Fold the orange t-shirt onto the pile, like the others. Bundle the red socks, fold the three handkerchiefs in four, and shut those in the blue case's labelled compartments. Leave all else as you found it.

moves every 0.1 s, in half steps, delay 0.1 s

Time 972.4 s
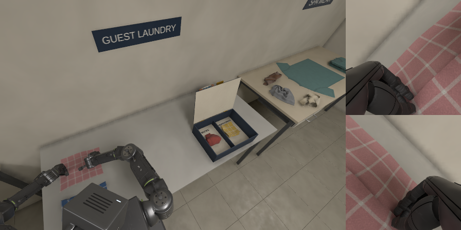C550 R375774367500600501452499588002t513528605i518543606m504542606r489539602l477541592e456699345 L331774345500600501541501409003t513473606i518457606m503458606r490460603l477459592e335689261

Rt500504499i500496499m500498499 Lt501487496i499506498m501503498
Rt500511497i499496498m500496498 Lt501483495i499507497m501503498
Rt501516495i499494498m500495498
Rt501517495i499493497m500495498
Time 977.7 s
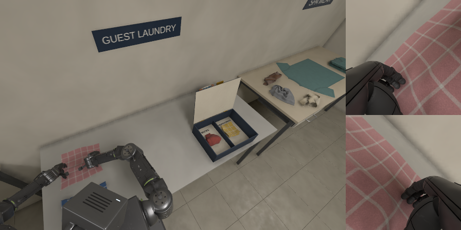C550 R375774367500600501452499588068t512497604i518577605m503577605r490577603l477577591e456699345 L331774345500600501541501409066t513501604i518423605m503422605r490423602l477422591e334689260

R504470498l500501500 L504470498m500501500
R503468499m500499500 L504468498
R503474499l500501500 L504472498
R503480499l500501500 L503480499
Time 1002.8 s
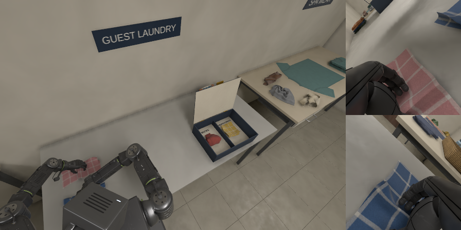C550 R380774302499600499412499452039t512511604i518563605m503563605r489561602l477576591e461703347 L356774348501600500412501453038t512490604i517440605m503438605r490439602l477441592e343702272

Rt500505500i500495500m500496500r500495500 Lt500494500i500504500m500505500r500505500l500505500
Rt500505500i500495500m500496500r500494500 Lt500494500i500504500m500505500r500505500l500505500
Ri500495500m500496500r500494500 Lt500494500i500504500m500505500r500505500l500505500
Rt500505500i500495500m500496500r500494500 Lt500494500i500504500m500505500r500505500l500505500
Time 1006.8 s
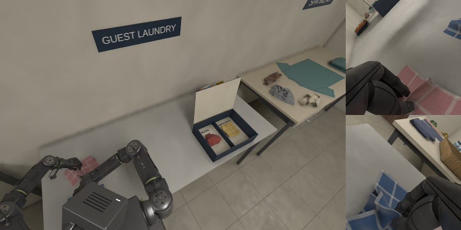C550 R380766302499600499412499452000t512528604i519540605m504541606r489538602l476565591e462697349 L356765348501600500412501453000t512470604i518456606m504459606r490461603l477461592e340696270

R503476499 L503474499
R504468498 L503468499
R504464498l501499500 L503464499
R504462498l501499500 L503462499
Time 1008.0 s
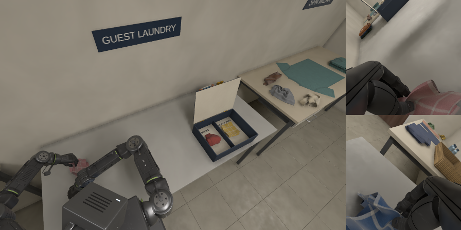C550 R380750302499600500412499452000t512528604i519540605m504542606r489538602l477562591e463688351 L356750348501600500412501453000t512470604i518456606m504459606r490461603l477461592e338689267

hold
hold
L504498498
hold
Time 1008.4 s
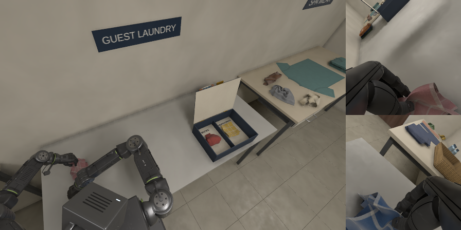C550 R381750302499600499412499452000t512528604i519540605m504542606r489538602l477561592e463688351 L356750348501600500412501453000t512470604i518456606m504459606r490461603l477461592e338689268

hold
hold
hold
hold
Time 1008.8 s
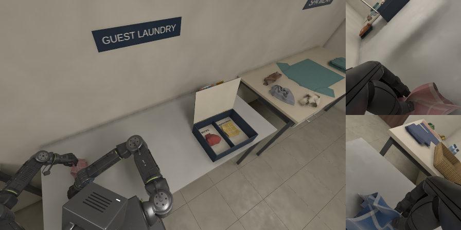C550 R381750302499600499412499452000t512528604i519540605m504542606r489538602l477561592e463688351 L356750348501600500412501453000t512470604i518456606m504459606r490461603l477461592e338689267

hold
hold
hold
hold
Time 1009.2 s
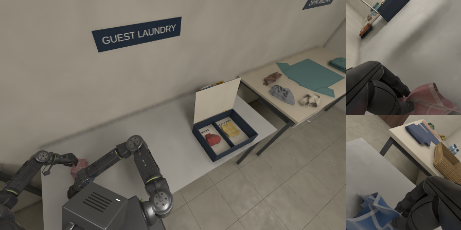C550 R381750302499600499412499452000t512528604i519540605m504542606r489538602l477561592e463688351 L356750348501600500412501453000t512470604i518456606m504459606r490461603l477461592e338689267

hold
hold
hold
hold
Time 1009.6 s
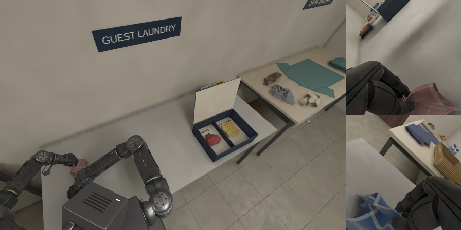C550 R381750302499600499412499452000t512528604i519540605m504542606r489538602l477561592e463688351 L356750348501600500412501453000t512470604i518456606m504459606r490461603l477461592e338689267

hold
R504484500e503488502 L501484498502498501500
R506470501499502502500e504478505 L501470498
R508454502499504502500 L499454497500496500500e496476495
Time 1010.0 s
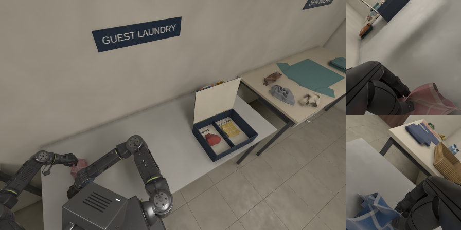C550 R381748302499600499412499452000t512528604i519540605m504542606r489538602l477561592e463686351 L355748348501600501412501452000t512470604i518456606m504459606r490461603l477461592e337687267

R510450503499506502500 L499450495500494500500e494476490
R513446510500508500500 L498446492501492498500e493468489
R518452513500512500500 L495452488501488498500
R524462519500520500500 L494460483501480498500
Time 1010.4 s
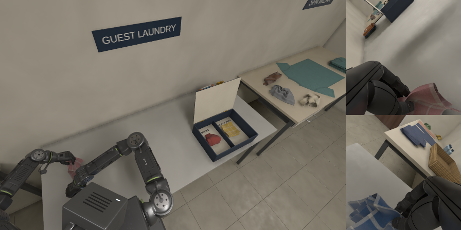C550 R382740303499600499410498456000t512528604i519540605m504542606r489538602l477561592e466680353 L355740347501600501414502449000t512470604i518456606m504459606r490461603l477461592e336683264

R530470524499528502500 L491468479500474500500
R532478528499532502500 L491476476500468500500
R535482532500534500500 L490482473500466500500
R537484533502534501500l500499500 L490484473501466498500
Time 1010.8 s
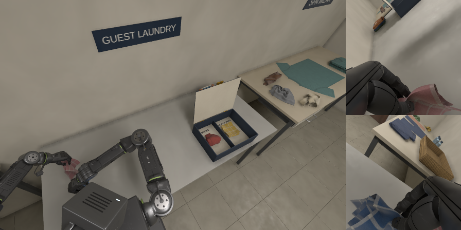C550 R387735308498600499404497471000t512528604i519540605m504542606r489538602l477561592e473677356 L353735344501600501423502436000t512470604i518456606m504459606r490461603l477461592e333680256

R537486535502534501500 L488484472501468498500
R538486534500532500500 L488484472501468498500
R537486533500532500500 L488484472500466500500
R537486533500532500500l500499500 L488486472500466500500
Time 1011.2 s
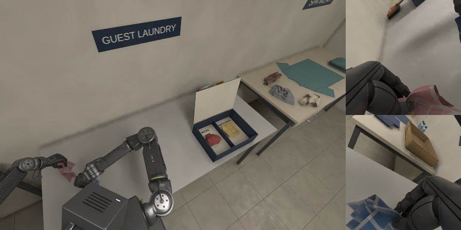C550 R393732314497600500400497492000t512528604i519540605m504542606r489538602l477561592e480676358 L350732339502600503438503422000t512470604i518456606m504459606r490461603l477461592e331677247

R536486534500534500500 L488486472500466500500e496480459
R537486535500534500500 L488484472501468498500
R537486533500534500500 L491484472501468498500
R536486534502534501500 L493484473500466500500
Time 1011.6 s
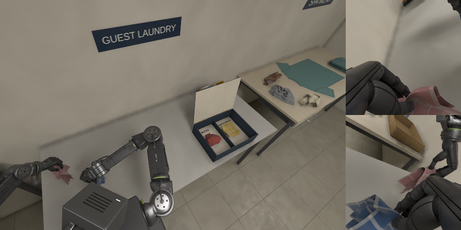C550 R399730320497600500401497512000t512528604i519540605m504542606r489538602l477560592e487676359 L348730334502600503456504410000t512470604i518456606m504459606r490461603l477461592e330675239

R531488534502534501500 L494486474500466500500
R528490535502534501500 L500490472500466500500
R525492533500534500500 L506492473500466500500
R522494534500534500500e512494500 L512494475500466500500
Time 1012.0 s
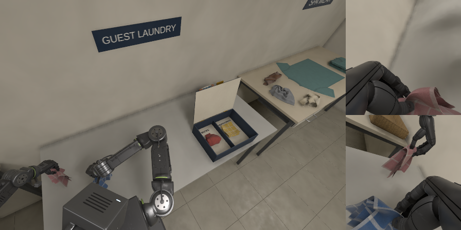C550 R404728326496600501405496530000t512528604i519540605m504542606r489538602l477560592e491676360 L346728330501600504473504404000t512470604i518456606m504459606r490461603l477461592e330673234

R519496534500534500500e510488499 L515496474500468500500
R517498535503532499500e505478499 L517496475500468500500e500498479
R517498535503532499500e502470497 L518498473500466500500e501498482
R518496533502534501500e500462496 L517496475500466500500
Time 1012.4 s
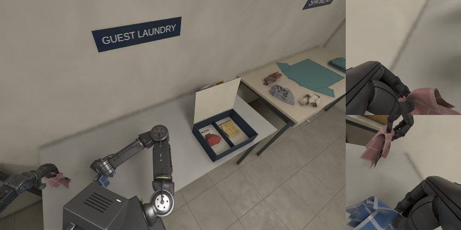C550 R407728333496600502414496551000t512528604i519540605m504542606r489538602l477560592e493673360 L348728325500600504495504400000t512470604i518456606m504459606r490461603l477461592e330673228

R518496533500534500500e501456494 L518498473500466500500
R518496533500534500500e498456492 L517496475500466500500
R517496535500534500500e496458491 L517494475502466501500
R517496535502534501500e494458490 L517496475502466501500
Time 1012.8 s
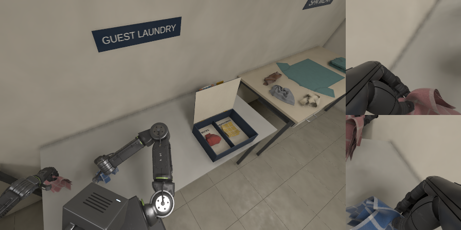C550 R410727339497600503426496568000t512528604i519540605m504542606r489538602l477560592e493665358 L351727321499600504516504401000t512470604i518456606m504459606r490461603l477461592e330673225

R518496533503534499500e491458488 L517496475500468500500
R518498533503534499500e489458487 L517498475500468500500
R517498531502532501500e487460486 L516496477500468500500
R514496527500528500500e489466487 L515496479500472500500
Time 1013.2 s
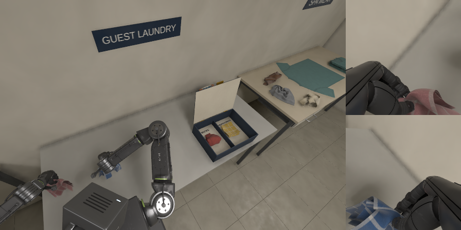C550 R412727344497600504440495580000t512528604i519540605m504542606r489538602l477560592e492660357 L353727317498600505534505406000t512470604i518456606m504459606r490461603l477461592e330674224

R512496523500522500500e492474491 L512498484500478500500
Re496486495 L509498489
R506498506
L504498498499498502500
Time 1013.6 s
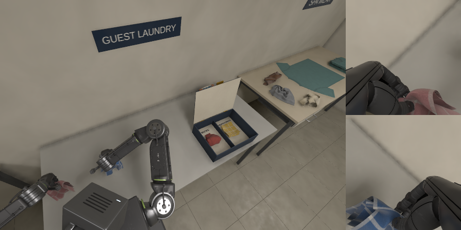C550 R414727349497600504452495588000t512528604i519540605m504542606r489538602l477560592e491655355 L355727314498600505547505412000t512470604i518456606m504459606r490461603l477461592e330673225

hold
hold
hold
R503496499 L503496499
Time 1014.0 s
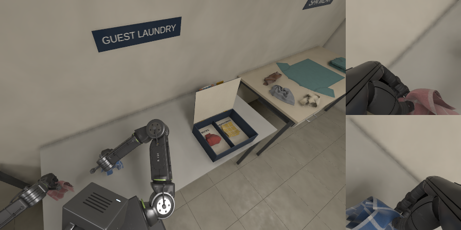C550 R414727349497600504452495588000t512528604i519540605m504542606r489538602l477560592e491654355 L355727314497600505548505412000t512470604i518456606m504459606r490461603l477461592e330673225

R503486499e498486499 L503486499e499488502
R503468499e498470499 L503468499e499470502
R503450499e498454499 L503450499e500452500
R503438499e501446498 L504438498e500444500
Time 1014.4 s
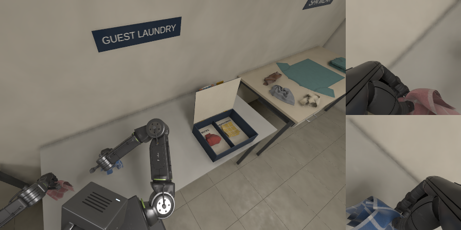C550 R414725349498600504452495588000t512528604i519540605m504542606r489538602l477560592e491652355 L355724314497600504547505412000t512470604i518456606m504459606r490461603l477461592e330671225

R503436499e501444498 L503436499e500444500
R503440499e500446500 L503438499e500446500
R503444499e498448499 L503444499e499446502
R503450499e497450501 L503450499e499448502
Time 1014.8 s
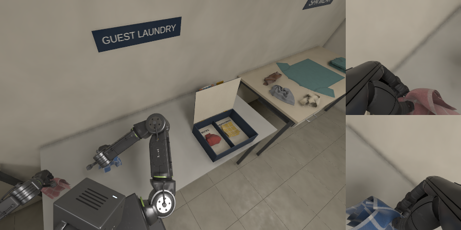C550 R414713349498600504452495588000t512528604i519540605m504542606r489538602l477560592e492640354 L355712314497600505547505412000t512470604i518456606m504459606r490461603l477461592e330659225

R503462499e495458501 L503462499e500452504
Le498472503
hold
hold
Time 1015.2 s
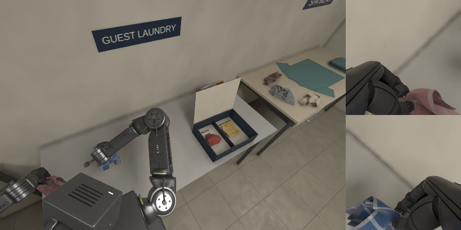C550 R414707349497600504452495588000t512528604i519540605m504542606r489538602l477560592e491634355 L355707314497600505547505412000t512470604i518456606m504459606r490461603l477461592e330653226

hold
hold
hold
hold
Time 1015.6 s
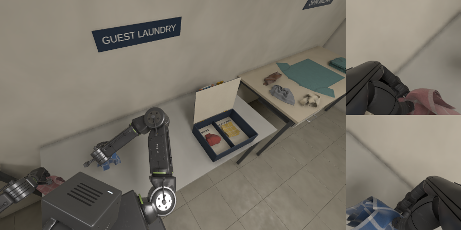C550 R414707349498600504452495588000t512528604i519540605m504542606r489538602l477560592e491634355 L355707314497600505547505412000t512470604i518456606m504459606r490461603l477461592e330654225

hold
hold
hold
hold
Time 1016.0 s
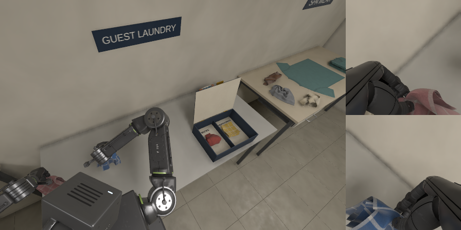C550 R414707349497600504452495588000t512528604i519540605m504542606r489538602l477560592e491634355 L355707314497600505547505412000t512470604i518456606m504459606r490461603l477461592e330654225

hold
hold
hold
hold
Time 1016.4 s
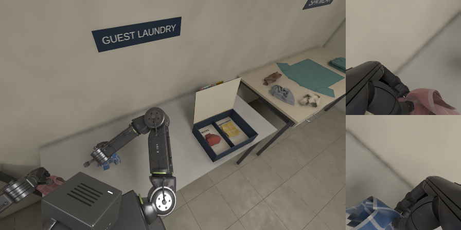C550 R414707349497600504452495588000t512528604i519540605m504542606r489538602l477560592e491634355 L355707314497600505547505412000t512470604i518456606m504459606r490461603l477461592e330654225

hold
hold
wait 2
B500497500
B499493500
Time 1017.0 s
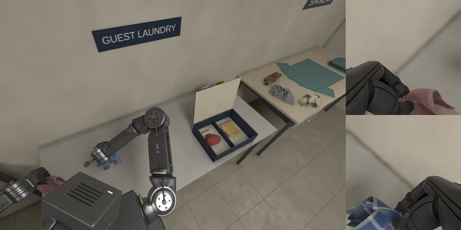C550 R414707349498600504452495588000t512528604i519540605m504542606r489538602l477560592e491634355 L355707314497600505547505412000t512470604i518456606m504459606r490461603l477461592e330654226

B498487500
R507498500 B498482500
L507496500 B497477500
B497472500
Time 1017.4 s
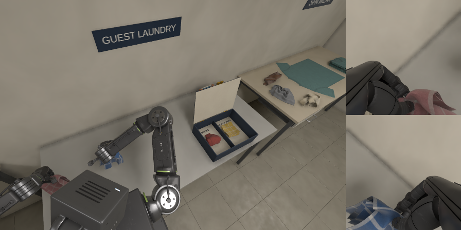C550 R421707352498600504452495588000t512528604i519540605m504542606r489538602l477560592e498634358 L362707317497600505547505412000t512470604i518456606m504459606r490461603l477461592e337653228

B496467500
B496463500
B495459500
B494454499
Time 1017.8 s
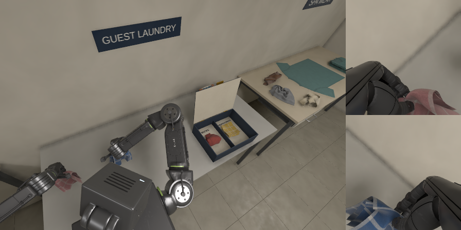C550 R433707356498600504452495588000t512528604i519540605m504542606r489538602l477560592e508634361 L373707321497600505547505412000t512470604i518456606m504459606r490461603l477461592e347653232

B493450499
B493446500
B493442500
B493439500
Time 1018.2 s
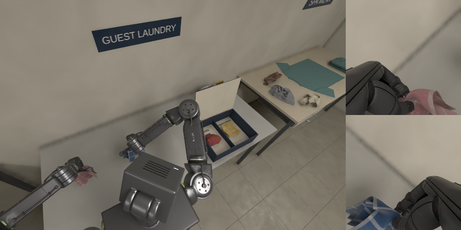C550 R453707364498600504452495588000t512528604i519540605m504542606r489538602l477560592e527634369 L394707329497600505547505412000t512470604i518456606m504459606r490461603l477461592e366653240

B492436500
B492433500
B492430499
B491429499
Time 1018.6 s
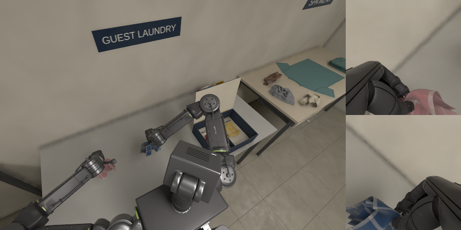C550 R479707374498600504452495588000t512528604i519540605m504542606r489538602l477560592e552634379 L419707339497600505547505412000t512470604i518456606m504459606r490461603l477461592e391654250

B491427500
B491425500
B491424500
B490423499
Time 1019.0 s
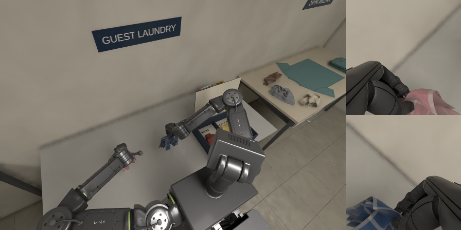C550 R512707387498600504452495588000t512528604i519540605m504542606r489538602l477560592e588634393 L452707352497600505547505412000t512470604i518456606m504459606r490461603l477461592e427654264

B490423499
B491422500
B491423500
B491423500
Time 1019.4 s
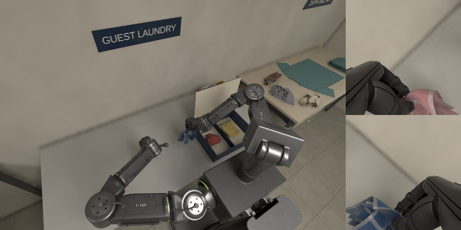C550 R542707399497600504453495588000t512528604i519540605m504542606r489538602l477560592e619634405 L483707364497600505547505412000t512470604i518456606m504459606r490461603l477461592e458654276

B490425499
B491426500
B491427500
B491429500
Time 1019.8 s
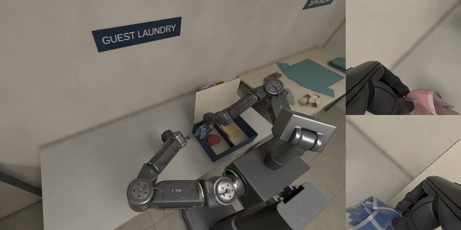C550 R572707410497600504453495588000t512528604i519540605m504542606r489538602l477560592e648634416 L512707376497600505547505412000t512470604i518456606m504459606r490461603l477461592e487654287

B491431499
B492434499
B493437500
B493440500
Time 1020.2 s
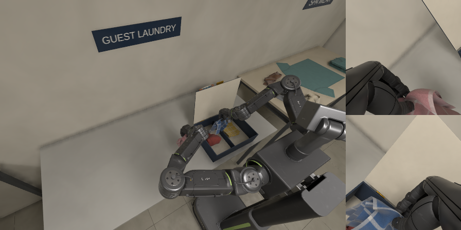C550 R599707421497600504453495588000t512528604i519540605m504542606r489538602l477560592e675634426 L539706386497600504547505412000t512470604i518456606m504459606r490461603l477461592e513654298

B493443500
B493447500
B494451500
B495455500
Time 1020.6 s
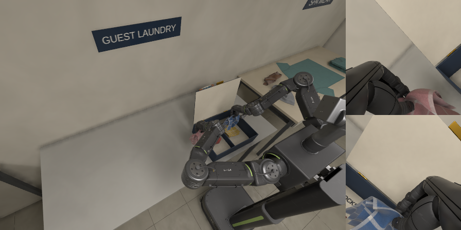C550 R618707428497600504453495588000t512528604i519540605m504542606r489538602l477560592e691634432 L558707394497600504547505412000t512470604i518456606m504459606r490461603l477461592e530654304

B495460500
B495464500
B496469499
B497474500
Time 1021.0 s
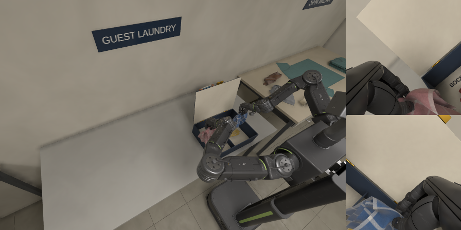C550 R634707435497600504453495588000t512528604i519540605m504542606r489538602l477560592e711634440 L575707400497600504547505412000t512470604i518456606m504459606r490461603l477461592e549654312

B498479500
B498483500
B498489500
B499494500
